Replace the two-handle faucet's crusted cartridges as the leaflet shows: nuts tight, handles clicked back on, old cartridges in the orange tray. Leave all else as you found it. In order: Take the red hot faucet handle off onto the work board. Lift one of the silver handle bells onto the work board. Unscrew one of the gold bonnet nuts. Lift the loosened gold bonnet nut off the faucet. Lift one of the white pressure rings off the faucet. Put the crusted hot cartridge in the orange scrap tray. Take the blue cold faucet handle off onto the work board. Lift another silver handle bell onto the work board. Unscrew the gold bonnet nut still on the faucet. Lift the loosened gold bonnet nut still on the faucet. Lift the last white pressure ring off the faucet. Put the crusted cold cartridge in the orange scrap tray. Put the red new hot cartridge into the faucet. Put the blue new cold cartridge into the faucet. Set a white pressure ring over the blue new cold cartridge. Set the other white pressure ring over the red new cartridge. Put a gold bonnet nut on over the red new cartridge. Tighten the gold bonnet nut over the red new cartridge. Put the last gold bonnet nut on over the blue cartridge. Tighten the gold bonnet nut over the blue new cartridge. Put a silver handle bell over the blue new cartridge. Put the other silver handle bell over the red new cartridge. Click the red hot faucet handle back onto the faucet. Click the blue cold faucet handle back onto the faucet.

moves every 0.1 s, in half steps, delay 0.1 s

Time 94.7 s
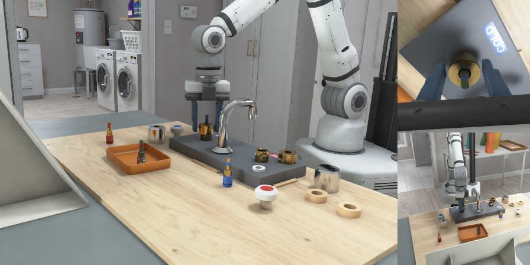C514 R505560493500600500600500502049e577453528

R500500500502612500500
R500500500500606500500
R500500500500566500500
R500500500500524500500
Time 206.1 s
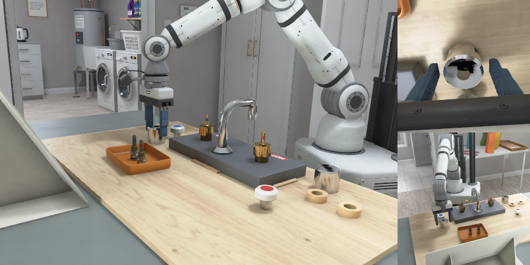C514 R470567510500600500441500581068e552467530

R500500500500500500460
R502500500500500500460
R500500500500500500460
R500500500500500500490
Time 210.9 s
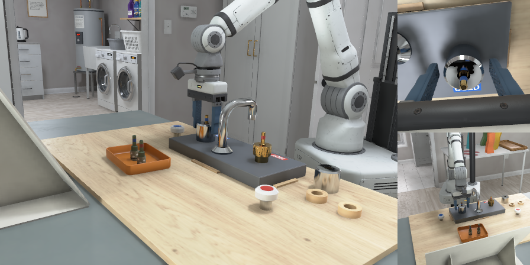C514 R505559493500600500441500581068e577453528

R502482500
R502452500
R505424495
R511406490
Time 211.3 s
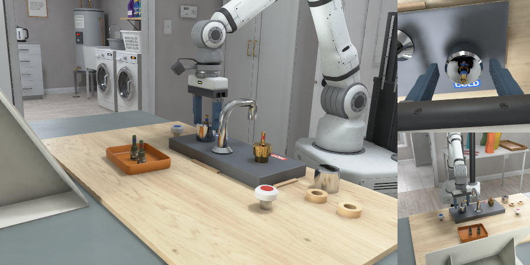C514 R505555493500600500441500581068e579452529

R519400480
R532402469
R547418456
R561440442
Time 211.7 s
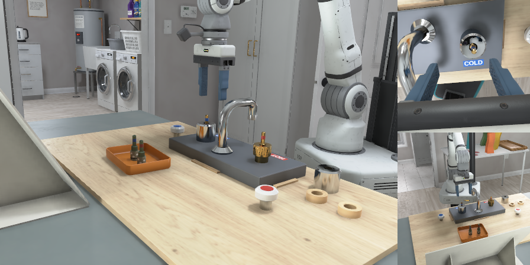C514 R509534489500600500441500581068e588448531

R570466432
R575490425
R577510426
R577524426
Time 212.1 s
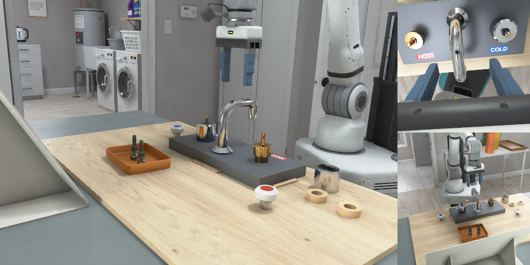C514 R523526475500600500441500581068e595446531

R575532427
R572538429
R572544431
R572546431500500500500
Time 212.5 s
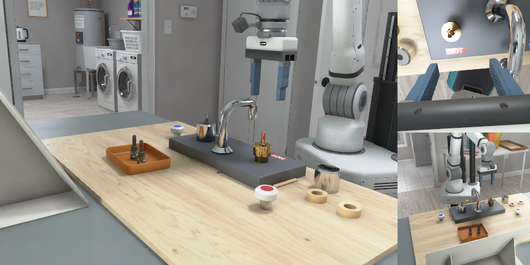C514 R539532459500600500441500581068e598447526

R570548430
R568550432
R567556434
R564562437
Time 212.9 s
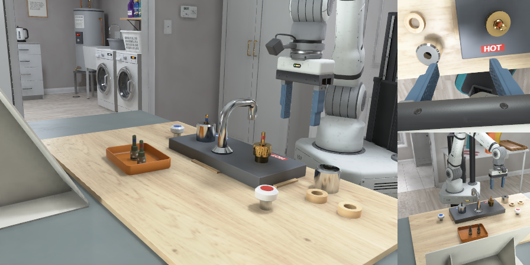C514 R555542444499600500441499581068e599448518

R551562448
R533558467
R518544484
hold
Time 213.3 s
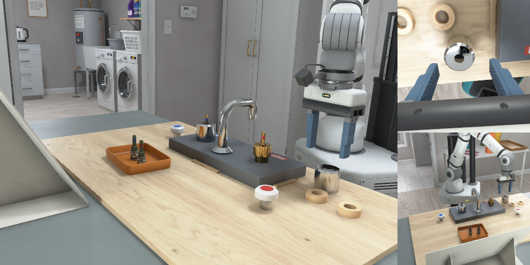C514 R566555433500600500441499581068e599452508

hold
R498498500
hold
R498510500
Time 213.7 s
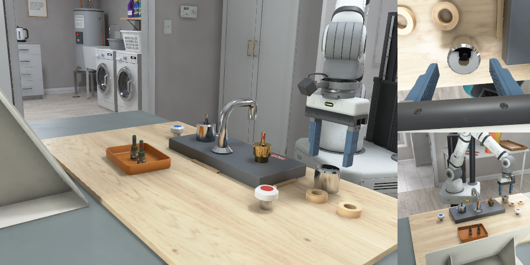C514 R567558432500600500441500581068e599453507

R498528501
R498540500
R500542500
R500530500
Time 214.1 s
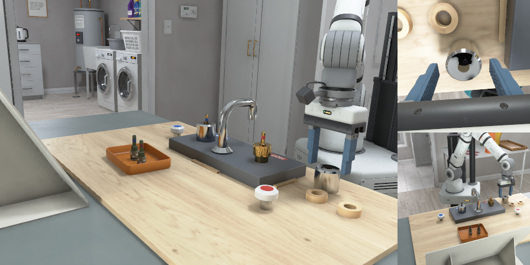C514 R566563432500600500441500581068e598454505

hold
hold
R501500502500500500460
R501500502500500500460
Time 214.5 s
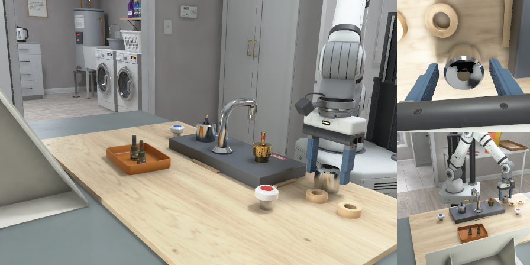C514 R566567432500600500441500581068e597455503

R500500500500500500460
R500500500500500500460
R500500500500500500460
R500500500500500500490
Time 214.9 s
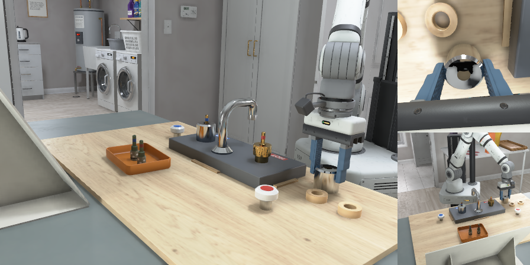C514 R566567432500600500441500581051e597455503

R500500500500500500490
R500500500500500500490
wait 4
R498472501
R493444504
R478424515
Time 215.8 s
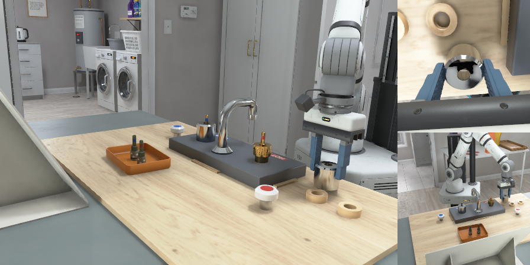C514 R566563432500600500441500580050e597454504

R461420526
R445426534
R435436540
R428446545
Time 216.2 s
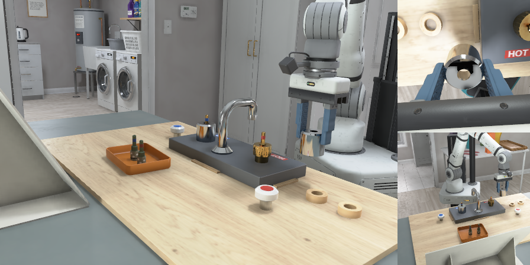C514 R557547438500600500441500581051e598451513

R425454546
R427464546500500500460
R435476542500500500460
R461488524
